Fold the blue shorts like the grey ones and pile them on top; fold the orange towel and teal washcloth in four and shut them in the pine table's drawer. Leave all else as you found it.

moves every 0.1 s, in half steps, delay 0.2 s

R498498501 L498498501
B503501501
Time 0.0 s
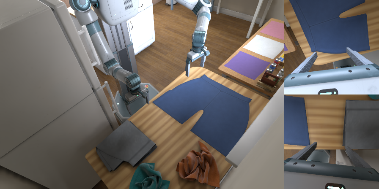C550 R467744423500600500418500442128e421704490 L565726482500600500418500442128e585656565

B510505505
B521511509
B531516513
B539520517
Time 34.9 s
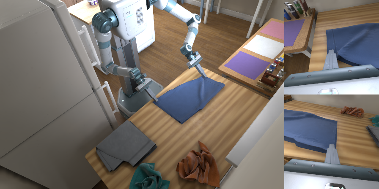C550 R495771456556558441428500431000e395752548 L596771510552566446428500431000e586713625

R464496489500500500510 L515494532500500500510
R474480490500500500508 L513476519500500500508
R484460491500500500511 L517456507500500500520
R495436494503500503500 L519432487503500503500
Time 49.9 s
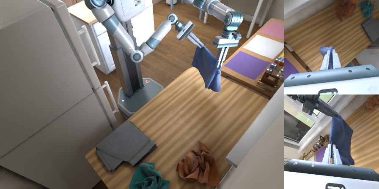C550 R580692505569552450433572483007e466702515 L592693455482595475406476476009e582638553

hold
R498496501
hold
hold
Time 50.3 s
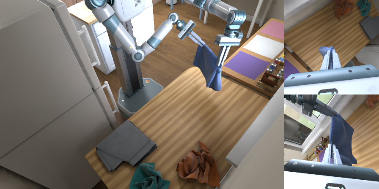C550 R581691506570551449435575486007e467702515 L592692455481595476405476479009e582638553

hold
hold
hold
hold
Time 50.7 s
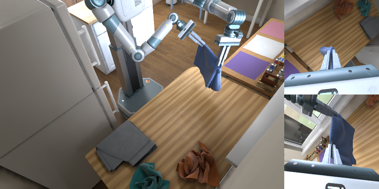C550 R581691506570551449435575486007e467702515 L593692455481595476405476479009e582638553

hold
hold
hold
hold
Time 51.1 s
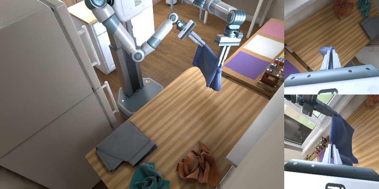C550 R581691506570551449435575486007e467702515 L592692455481595476405476479009e582638553

hold
hold
hold
hold
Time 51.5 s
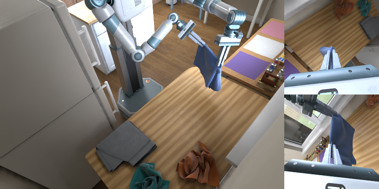C550 R581691506570551449435575486007e467702515 L592692455481595476405476479009e582638553

hold
hold
hold
hold
